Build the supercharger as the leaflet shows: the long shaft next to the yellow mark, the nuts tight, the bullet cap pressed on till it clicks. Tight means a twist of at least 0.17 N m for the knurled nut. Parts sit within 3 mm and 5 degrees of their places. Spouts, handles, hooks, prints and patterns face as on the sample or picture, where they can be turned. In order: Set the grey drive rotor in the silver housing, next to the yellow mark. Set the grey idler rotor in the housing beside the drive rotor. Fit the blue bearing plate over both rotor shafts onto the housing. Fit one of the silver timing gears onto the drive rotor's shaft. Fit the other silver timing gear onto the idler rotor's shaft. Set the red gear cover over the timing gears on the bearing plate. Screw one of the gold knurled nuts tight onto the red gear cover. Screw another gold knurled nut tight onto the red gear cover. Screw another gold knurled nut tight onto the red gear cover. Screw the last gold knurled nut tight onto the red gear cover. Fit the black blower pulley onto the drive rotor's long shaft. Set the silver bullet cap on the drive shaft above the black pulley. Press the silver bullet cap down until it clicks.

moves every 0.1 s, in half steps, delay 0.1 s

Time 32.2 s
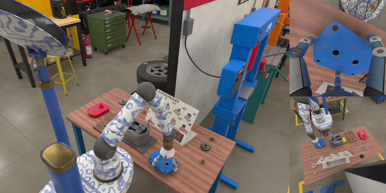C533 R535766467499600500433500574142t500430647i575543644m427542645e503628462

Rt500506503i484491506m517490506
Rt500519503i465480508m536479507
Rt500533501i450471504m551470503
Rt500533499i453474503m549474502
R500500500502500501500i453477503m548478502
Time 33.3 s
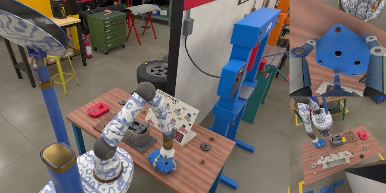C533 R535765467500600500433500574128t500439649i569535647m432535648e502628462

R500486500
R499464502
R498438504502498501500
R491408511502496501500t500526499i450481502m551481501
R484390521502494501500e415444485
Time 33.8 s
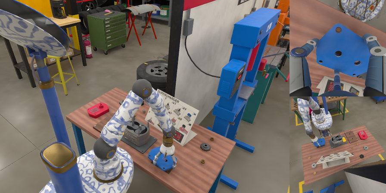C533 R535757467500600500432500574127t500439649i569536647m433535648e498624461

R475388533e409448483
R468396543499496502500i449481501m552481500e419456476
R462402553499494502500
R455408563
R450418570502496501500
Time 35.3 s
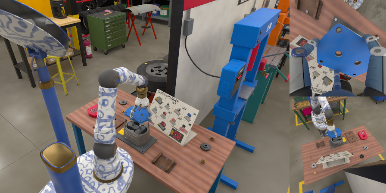C533 R495710520501600499423502564127t500440649i569536647m433535648e461608456

R486518522503494503500
R496512505t500521499i448483501m554483500
hold
Ri447483501m555483499
hold
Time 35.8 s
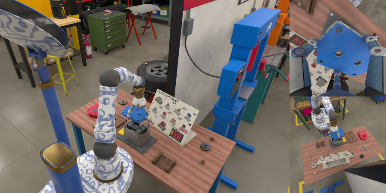C533 R492714525500600499421501562127t500440649i569536647m433535648e460610462

hold
Rt500520500i447484502m555484500
R503498497
R507506494e495502507
R508512492t500519499i445483500m556484499e496504509
R504514495e501504507
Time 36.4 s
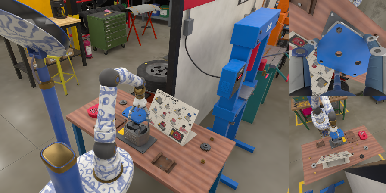C533 R493715524500600499421500562127t500440650i570537647m433536648e460611462

R503514497500500500500i445484501e506504507
R502516496i446485501m554484500
R499524497
R498530499t500518500m554485500
R500528500
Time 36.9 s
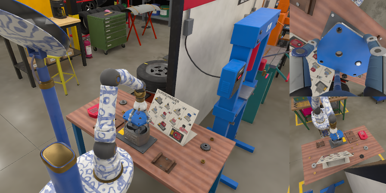C533 R494722523500600499421501562127t500441650i569537647m433536648e461612465

R500522500t500517500m555485500
R500512500i446485501
R498502499
Rt500516499i446486501
hold
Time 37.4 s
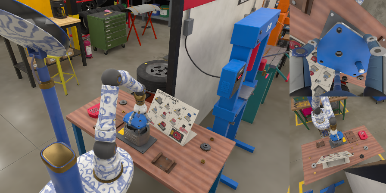C533 R493727523500600499421501562127t500441650i569537647m433536648e461614468

Ri445486501m555486500
R501496498t500516500
hold
R501498498t500515500i445486501m556486500
R501502498
R501504498
R500504500i445487501
R500502500t500514500
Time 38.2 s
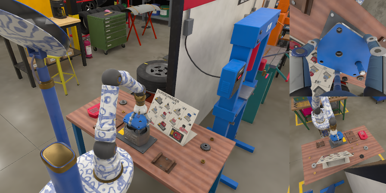C533 R494728523500600499421501562127t500441650i569537647m433537648e462614469

Rm556487500
Rm557487499
Ri444487501
Rt500513500
R498502499
R498516499
R500530500m557488499
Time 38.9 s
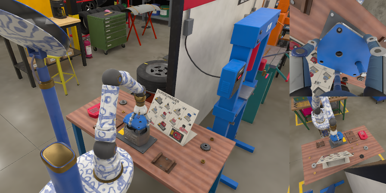C533 R494729523500600499421501562127t500441650i569538647m433537648e462614469

R500540500t500512500
R501542498i444488501
R501538498
R500528500m558488499
R498518499
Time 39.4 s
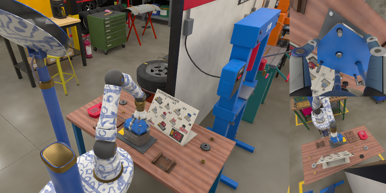C533 R494740523500600499421501562127t500441650i569538647m433537648e464619475

R498508499t500511500
Ri443488500
hold
hold
R500500500500500500500t500506500i470492505m530492504
R500498500t500500501i500500501m500500501
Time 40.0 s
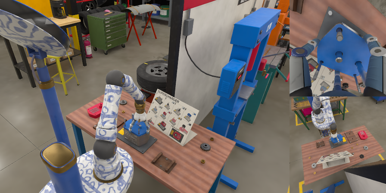C533 R494743523500600499421501562127t500441650i569538647m433537648e465620477

Rt500499500i501501500m499501500
Rt500499500i501501500m499501500
Rt500498500i500501500m500501500
Rt500497501i501501500m499501500
Rt500485499i506505496m493506495
Rt500478495i510508492m488509491
Rt500479493i507506494m491507493
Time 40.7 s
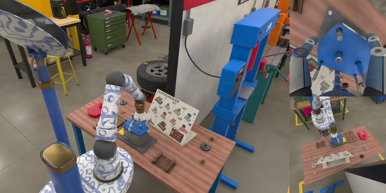C533 R494743523500600499421501562142t500430650i575541645m427541645e465620477

Rt500487494i502503498m496503497
R501500498t500493497i498500502m501500501
Ri497498503m503499503
Ri497498502m503499502
R500500500
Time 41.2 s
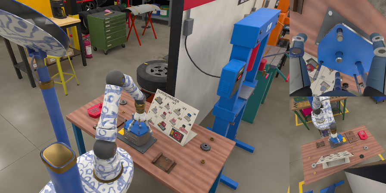C533 R494743523500600499421501562142t500411643i578545642m421545642e465620477

hold
hold
R500486500
R500472500
R500468500
R500472500
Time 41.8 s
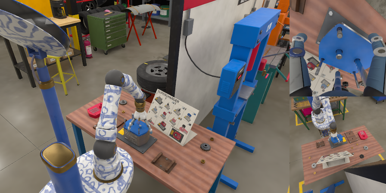C533 R494739523500600499421501562142t500411643i577544643m423544643e464619475

R500484500
hold
hold
hold
R500498500
Rt500502501i499499501m502499501
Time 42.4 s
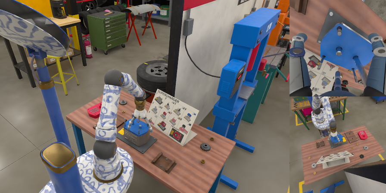C533 R494737523500600499421501562142t500411643i577544643m423544643e464617473

Rt500504502i496498502m504498502
Rt500506503i495497504m505497504
Ri495498503m505497503
Rt500503502
Ri498499501m502499501
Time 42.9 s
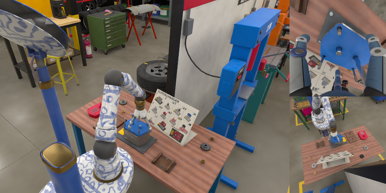C533 R494736523500600499421501562142t500417646i572542646m428542646e464617473

hold
hold
R498490495t500506500i495497500m506497500
R493480486t500512500i490494500m511494500
R487464470i490494500m510494500
R481450454t500509500i491494500m510494500
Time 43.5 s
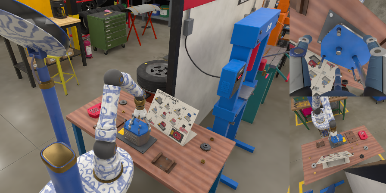C533 R493735522500600499421501562136t500423647i566538647m435538647e463616471

R475442443t500506500i491494500m510494500
R472442438t500506500i490495500m510494500
R475450443t500506500i490495500m510494500
R478462449t500507500i490495500m510494500
R485478465t500507500i490494500m510494500
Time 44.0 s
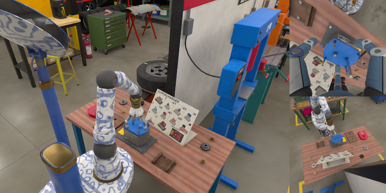C533 R487721508501600500421501562105t500436647i551530647m450529647e459606452

R490490478t500508500i490494500m510494499
R496496489t500508499i490494496m510494494
Rt500509499i490494492m510494490
Rt500509500i490494489m511494488
Rt500510499i491495489m504498494
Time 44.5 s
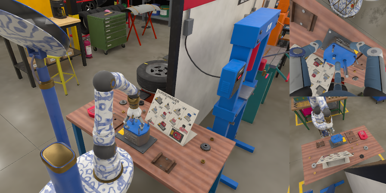C533 R485718502500600499421501562073t500448647i536521644m466520642e458605445

Rt500512493i496498494m504498495
Rt500512489i497498496
Rt500511488
Rt500513495i490494495m509495495 B502501500
Rt500499500i499500500m501500500 B509503500
